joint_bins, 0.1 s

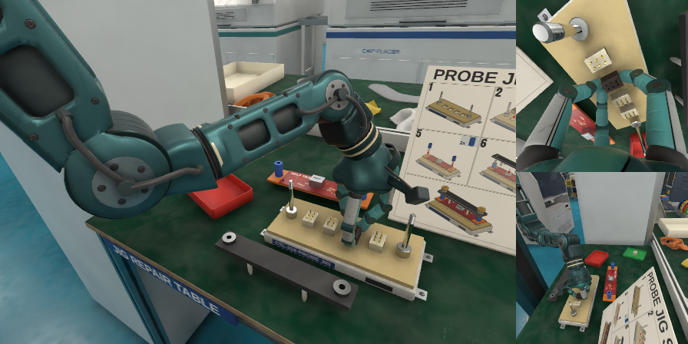R joints 33 11 88 -22 -65 -145, 413 -262 48, 0 0 -100, -42 91 0, 21, tips 0 -9 153, 34 19 154, -8 5 153. Torso joints 766. Base. Camera 9 -303 408, 73 42 -53, 46 -89 -8

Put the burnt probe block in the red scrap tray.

128 128 132 129 124 126 11 128 128 128 128 128 128 128 128 128 128 128 128 128
